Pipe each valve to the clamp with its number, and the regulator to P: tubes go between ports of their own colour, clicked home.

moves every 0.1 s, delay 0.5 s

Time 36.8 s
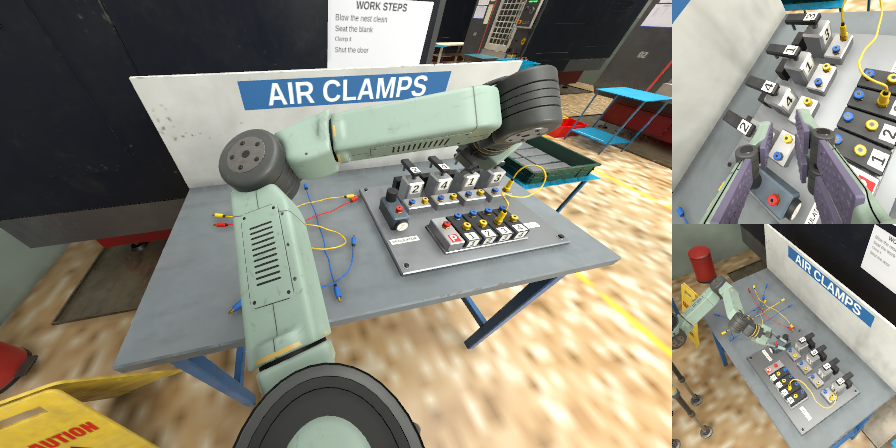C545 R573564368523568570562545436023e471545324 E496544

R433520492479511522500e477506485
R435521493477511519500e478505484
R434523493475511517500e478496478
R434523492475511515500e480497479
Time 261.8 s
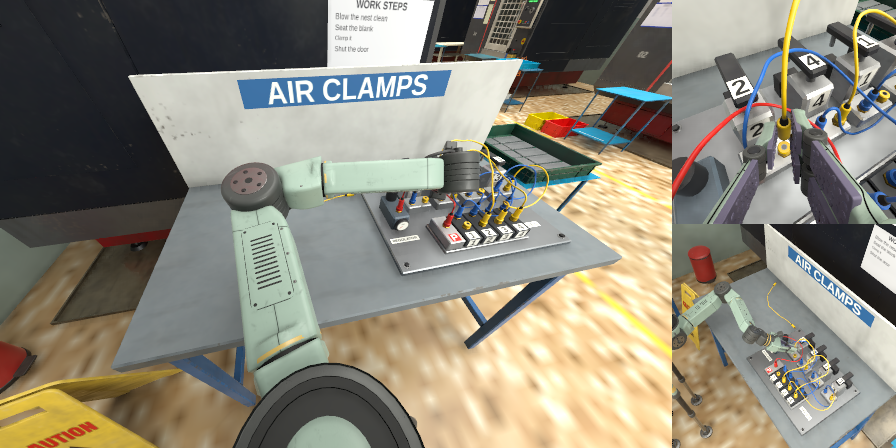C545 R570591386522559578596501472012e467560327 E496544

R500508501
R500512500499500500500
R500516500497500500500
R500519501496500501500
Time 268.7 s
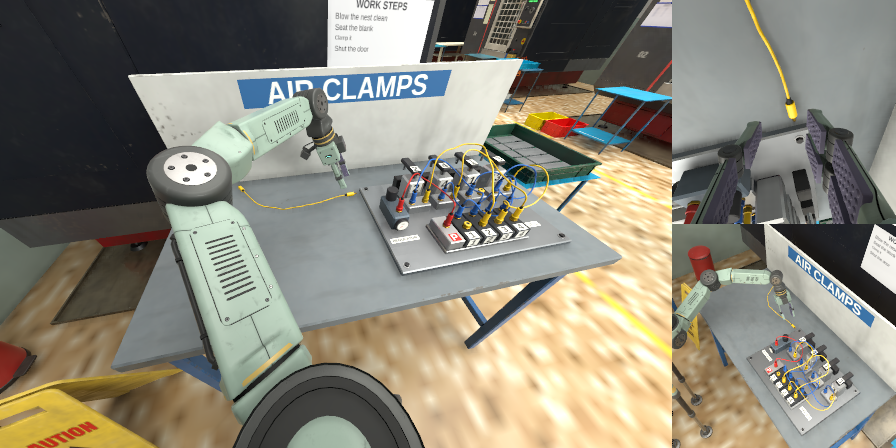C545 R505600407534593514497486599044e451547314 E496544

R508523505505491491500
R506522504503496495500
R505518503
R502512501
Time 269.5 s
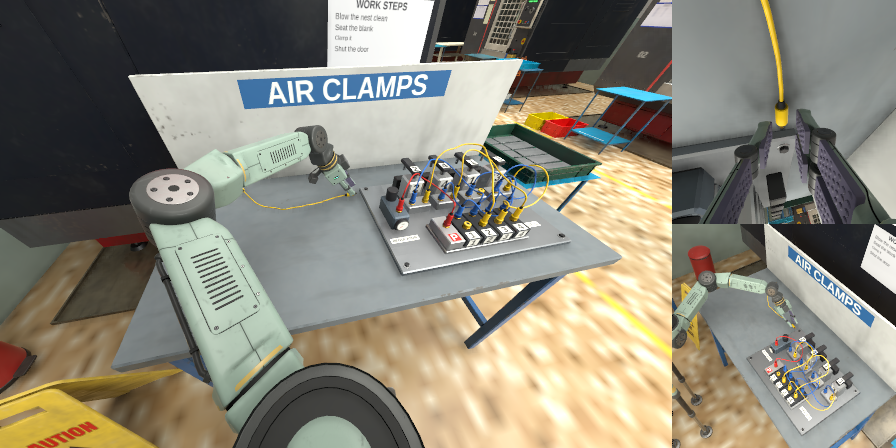C545 R512613411546583533474478594024e444553311 E496544

hold
hold
hold
R500499500
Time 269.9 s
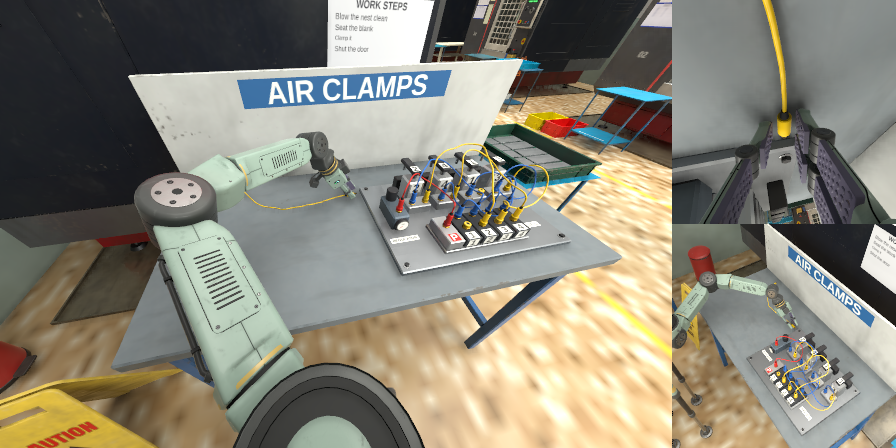C545 R512616411546583533474477594020e443555311 E496544

R500495500
R500489500
R500483500
R501481500
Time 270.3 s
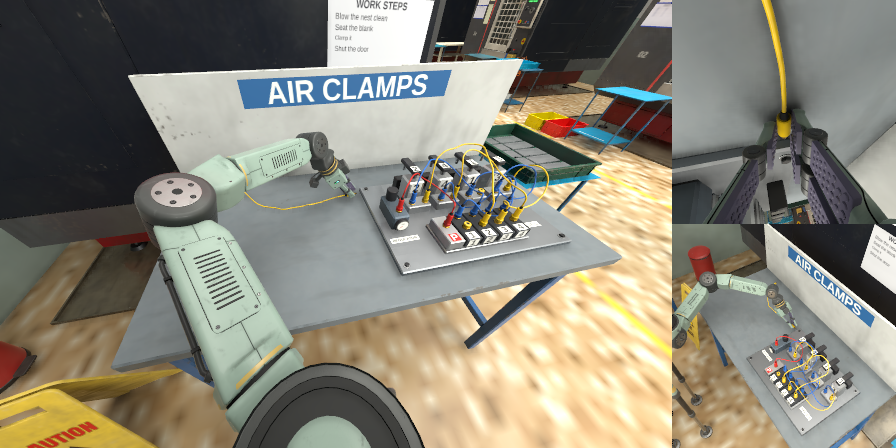C545 R512616411546583533474477594013e443555311 E496544

R500487500
hold
hold
hold
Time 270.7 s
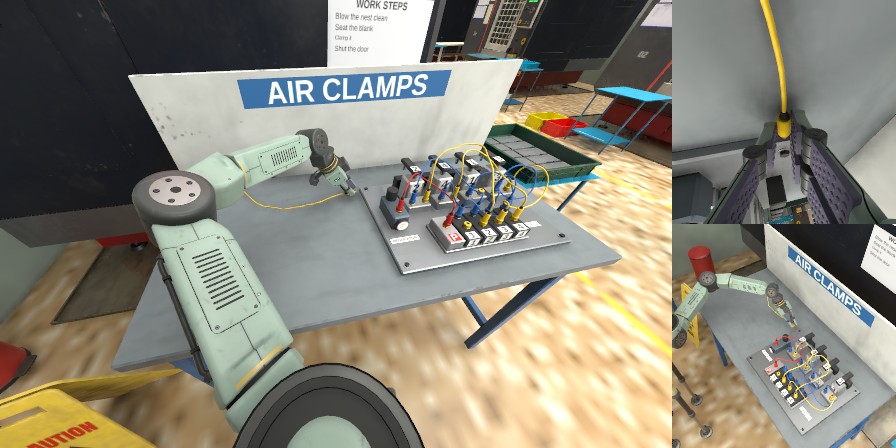C545 R512613411546583533474478594012e444554311 E496544

R494487492494503505500
R487474481488507510500
R484461468485511514500e512485503
R482456458484513516500e508491501
R483458449489516515500e497497496
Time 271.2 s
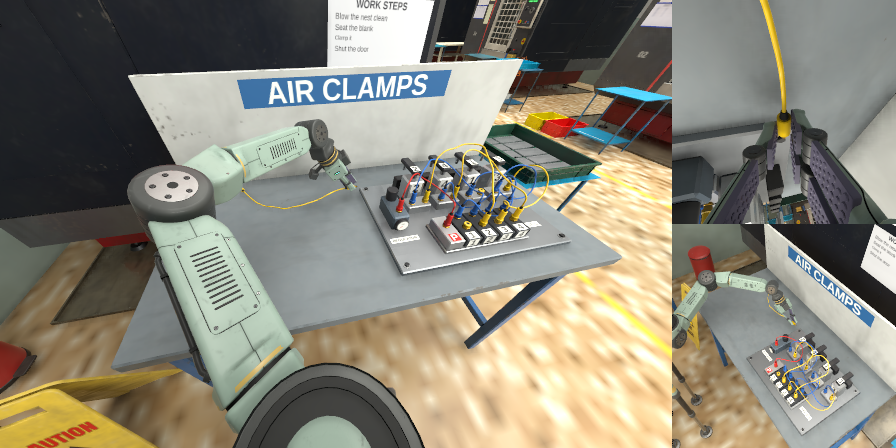C545 R512609411546583533474477594012e444552310 E496544

R487463445495519512500e486497487
R490467441499520510500e480490477
R493471440501520509500e480484471
R496475437502521508500
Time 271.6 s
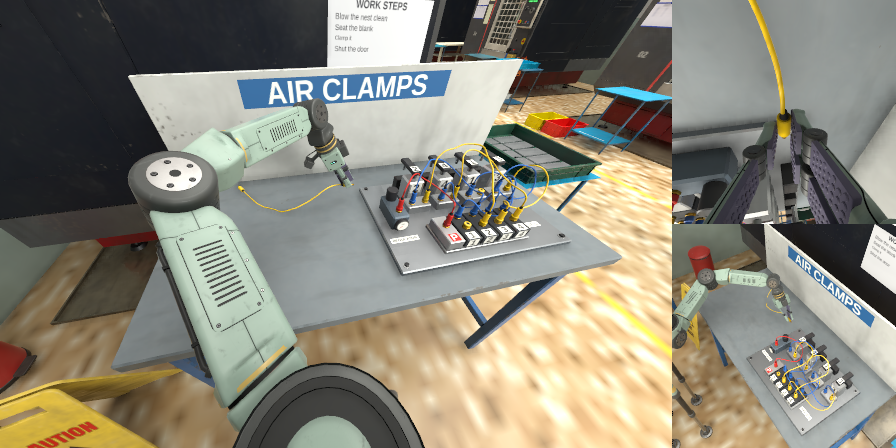C545 R508599404538591517484488598012e447547311 E496544

R498477436503521507500
R500480435504522505500
R501482436505524502500
R503486434506527499500e474511467
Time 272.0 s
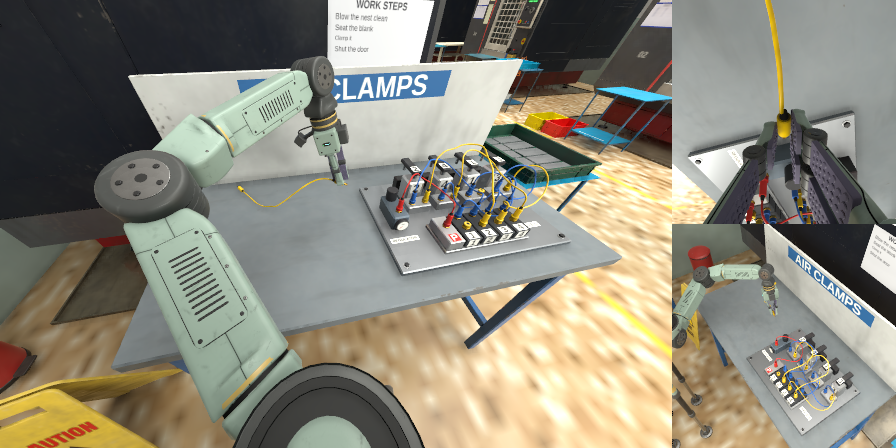C545 R503583381523597502510495599012e443544305 E496544

R506488434508528496500e474520471
R518488440510526496500e482517480
R533486448511523497500
R548484463513517499500
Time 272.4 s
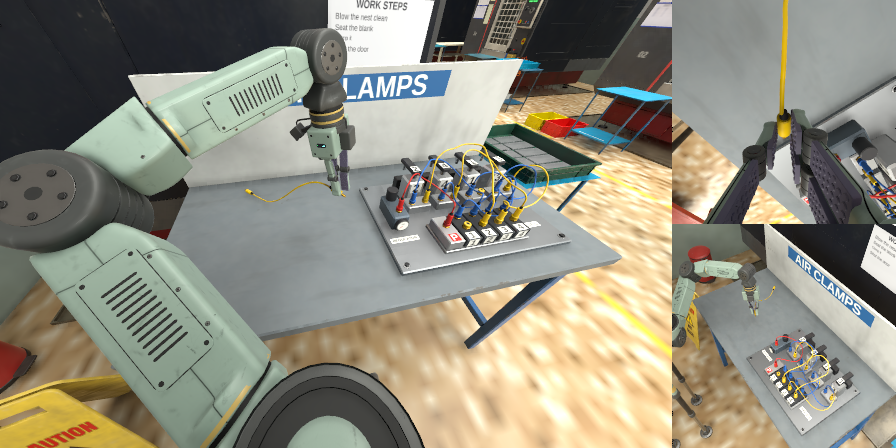C545 R502573355513599503540492591012e434537290 E496544

R558482478515512500500e523479524
R563481490517509500500e535480542
R564481498518507500500e546485555
R566482503519506500500e558488560
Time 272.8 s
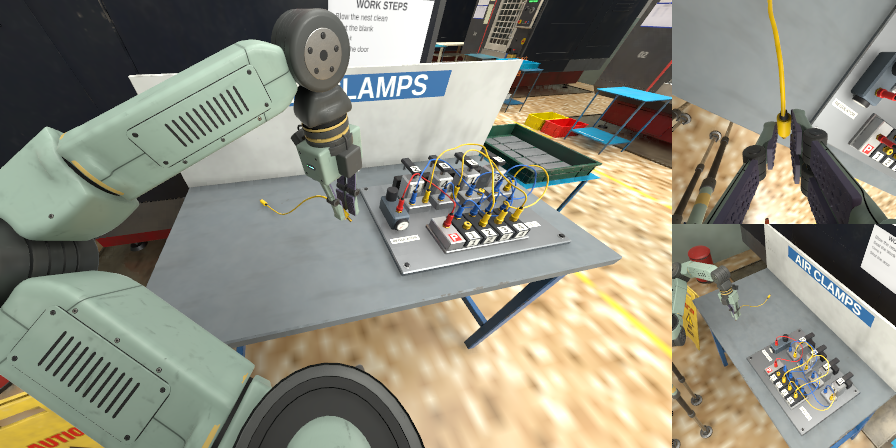C545 R506567328519598511571479567012e424543278 E496544

R566484508519506501500e564488553
R566487513519506502500e569491546
R565490518520505502500e570494538
R560498526521504504500e566496528
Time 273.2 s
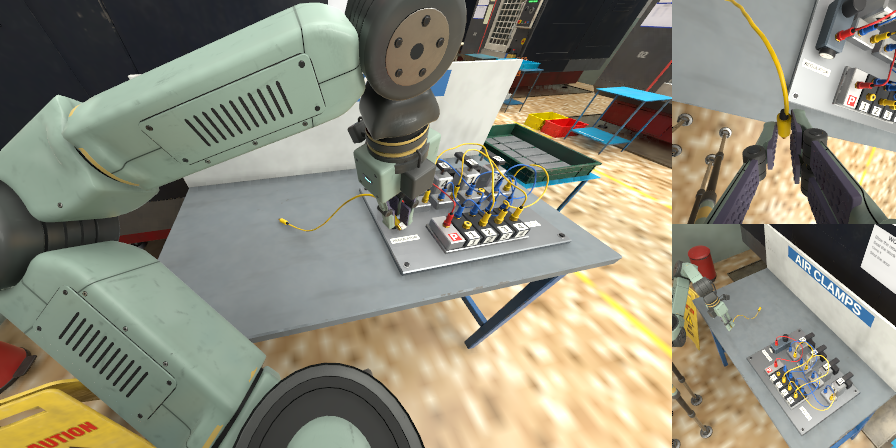C545 R529560317521594528582468547012e433535287 E496544

R556505533523503507500e564500523
R550514541524503510500e558507520
R542522546523503512500e549514517
R530534547519503517500e539517514
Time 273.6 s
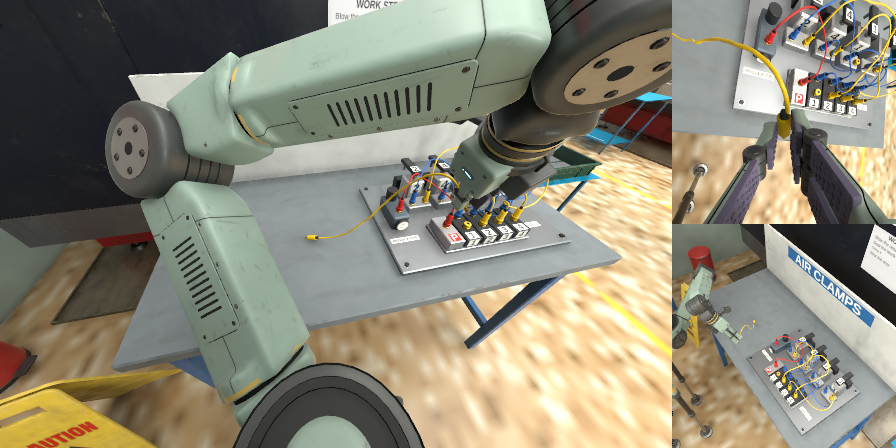C545 R557553321522584550587460529012e460530310 E496544

R520542542514504521500e531512508
R510544532509504522500e523507505
R502539521505503519500
R498532511502502512500
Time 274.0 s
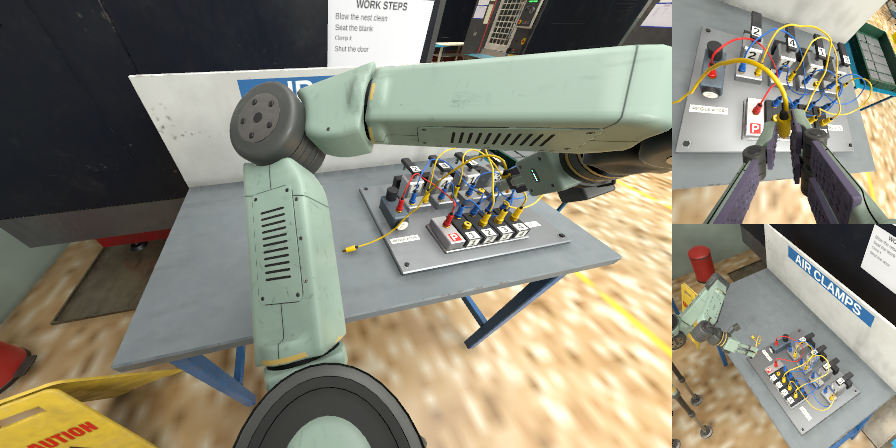C545 R580555334517567572592463513012e487530320 E496544

R498524505501501505500
R499513502
hold
hold
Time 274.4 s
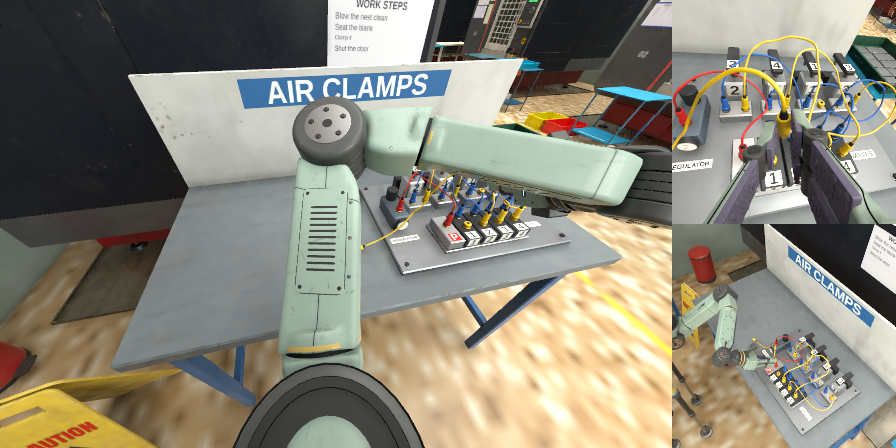C545 R590570351504553585599488503012e501535324 E496544

hold
R499509499501500503500
R500517498502500505500
R500522497501500504500
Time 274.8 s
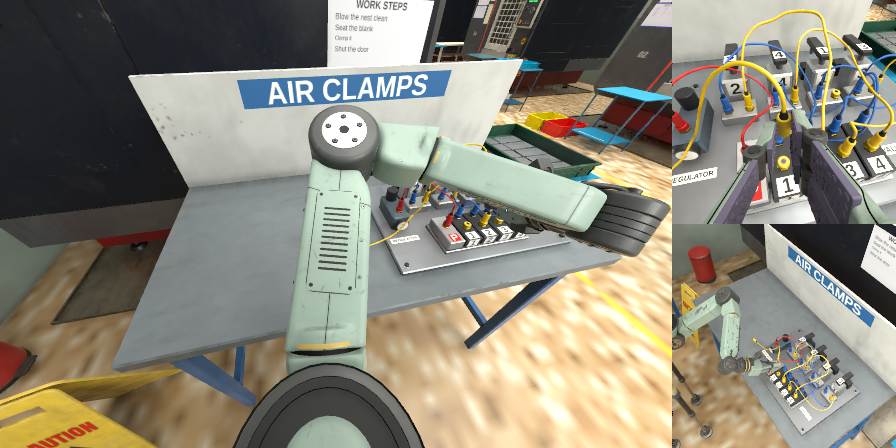C545 R590581354500551586600499501012e504537326 E496544

R500521496
R500521497
R500521499
R500517502
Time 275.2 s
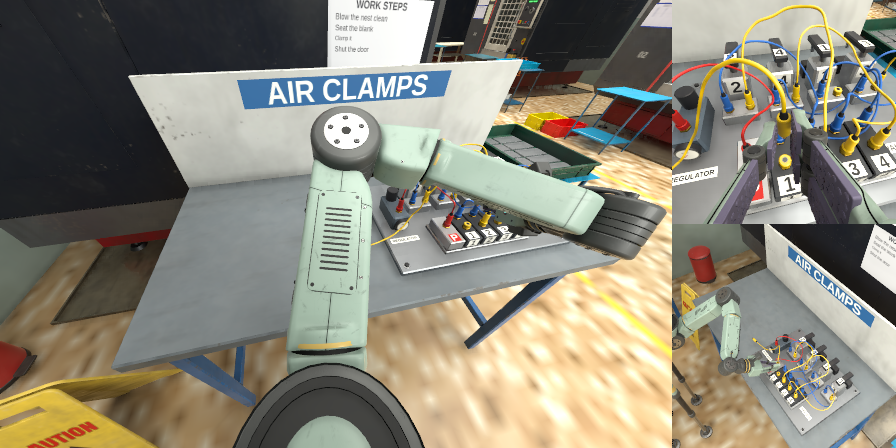C545 R590583354498551586600502501012e505538326 E496544

R500513503
R500509503
R500507503
R500508502
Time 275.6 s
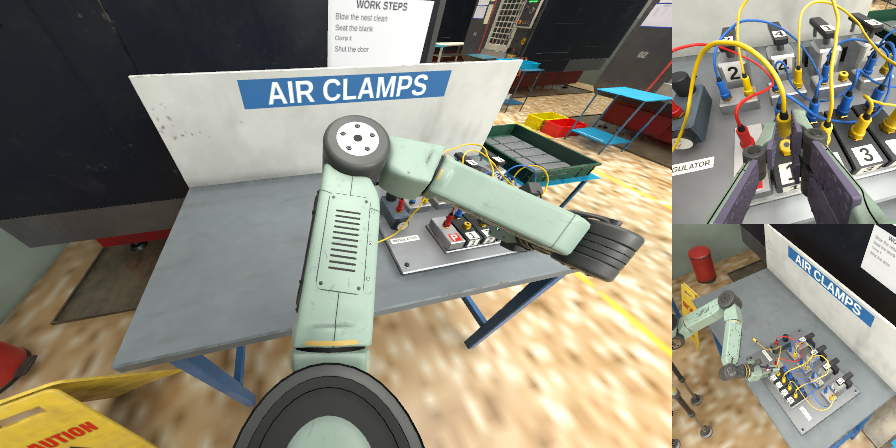C545 R590592353497550587600504501012e508541327 E496544

R499511501499500500500
R499514500498500500500
R499516500496500501500
R499514500
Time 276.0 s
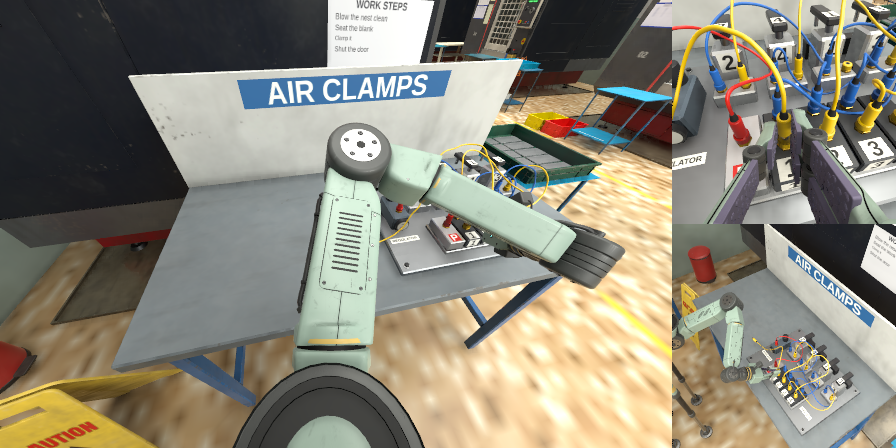C545 R590597354497550587600504501012e509544329 E496544

R499512501
R499506501498500501500
R499500500499500501500
R499498500
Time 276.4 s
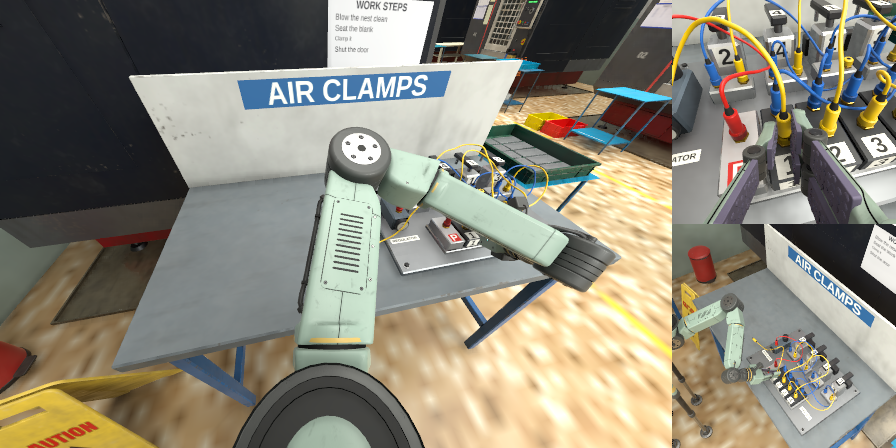C545 R590600354498550587600503501013e509546329 E496544

hold
hold
hold
R499498500501500500510
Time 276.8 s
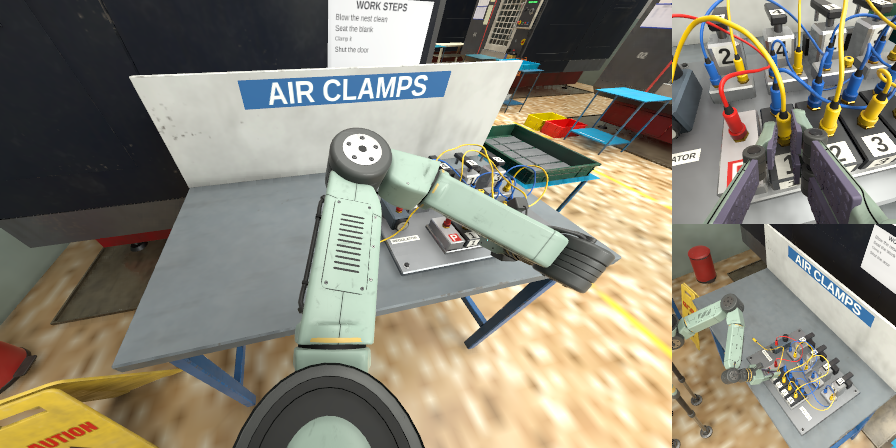C545 R590600354498550587600503501012e509546329 E496544

hold
hold
R500500500
hold
hold
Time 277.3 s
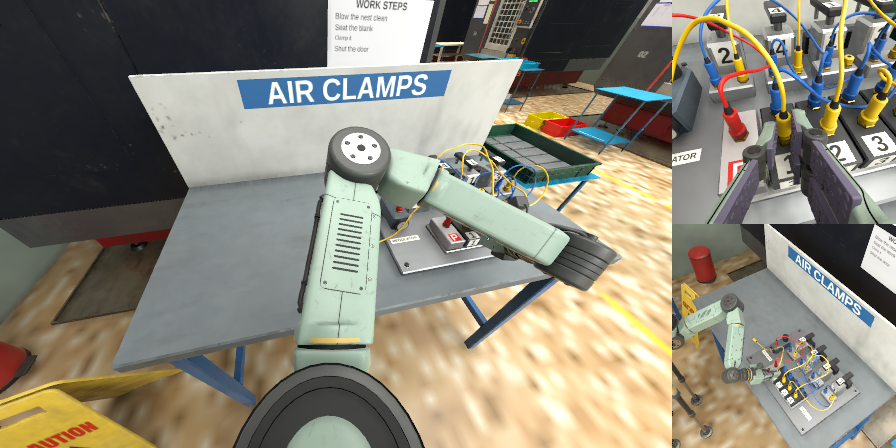C545 R590600354497551586600504501012e509546329 E496544

R500495494
R500486482
R501477469
R502470459
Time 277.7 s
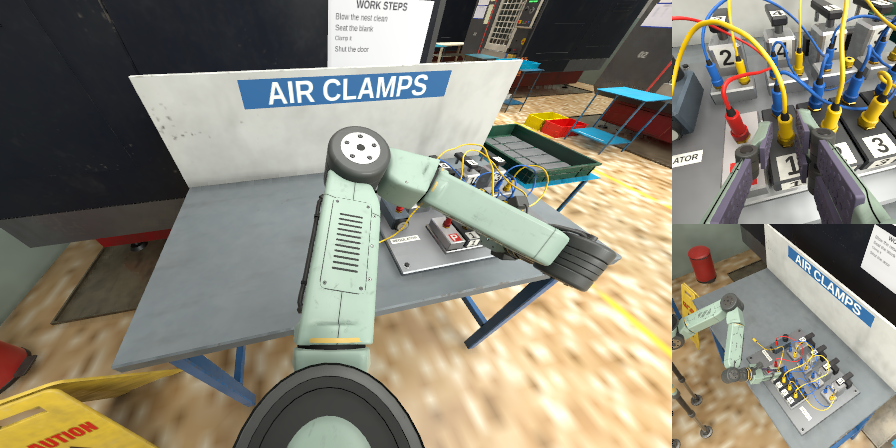C545 R590600354498550586600504501023e509546329 E496544

R500467463
R496467479
R488470492500499501500
R479476500
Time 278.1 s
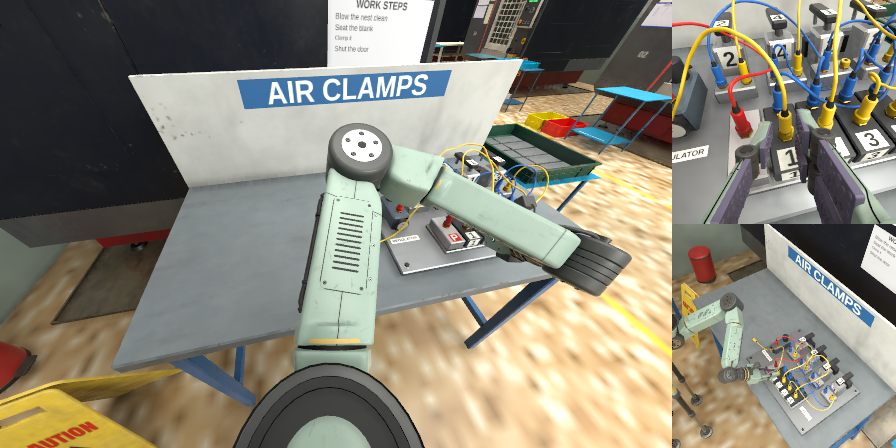C545 R590596349498550586600504501023e509544328 E496544

R475483503498500504500
R473489505494500511500
R475495506492500516500
R478499506491501518500
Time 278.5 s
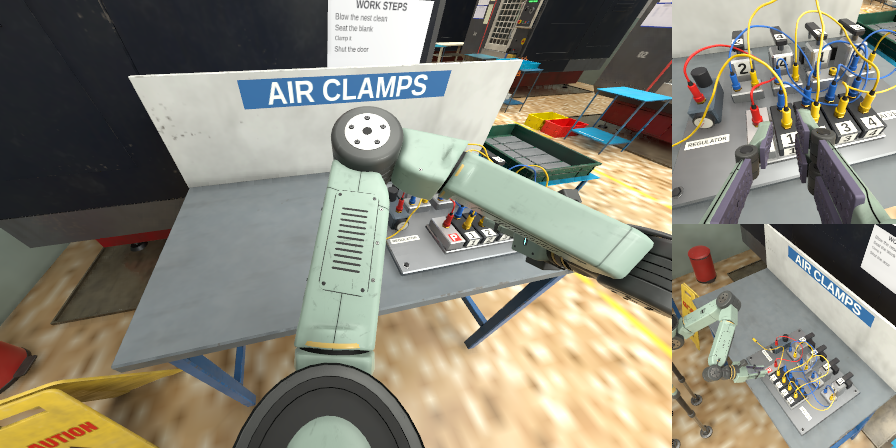C545 R589582337498550587600504500023e512538325 E496544

R479501506490502518500
R481501506488502517500
R482502506487502517500
R483503506487503516500
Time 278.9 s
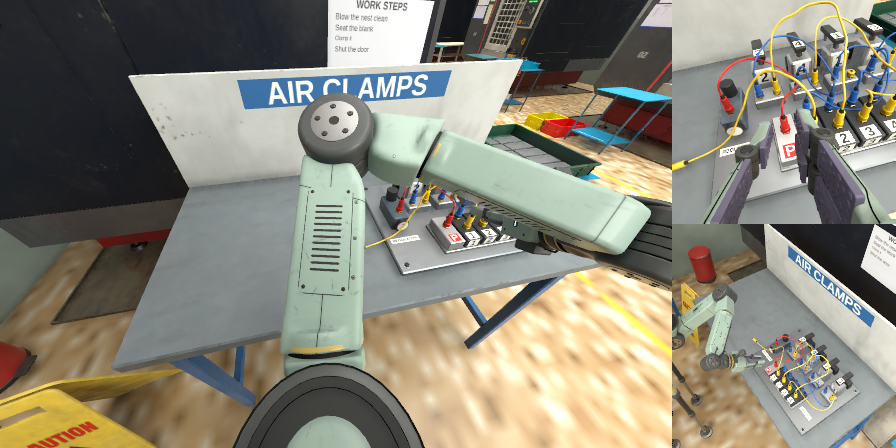C545 R578576338492554584599514500023e502533324 E496544

R482504507485504516500
R482504507483505516500
R481504507481506516522e490500499
R479505508478508515500e487499498
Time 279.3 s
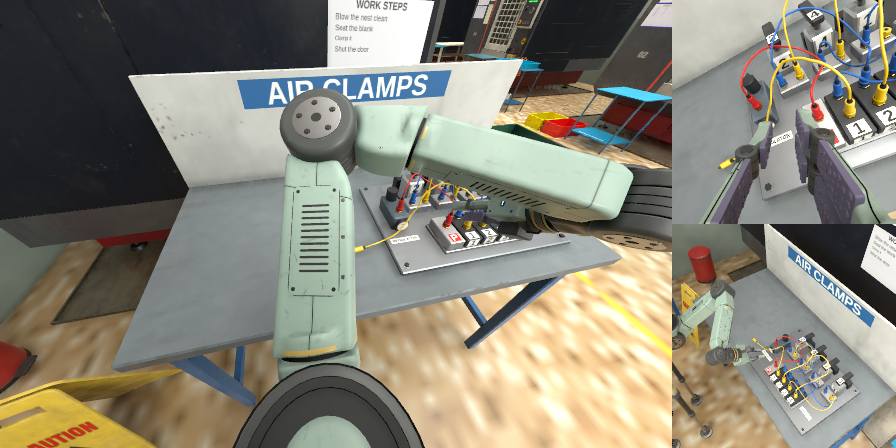C545 R570576340480564574592538493023e497532323 E496544

R476506509475510514500e484502499
R474508511472512512500e482505500
R473509511469515510500e480508501
R472510511469516506500e478511502
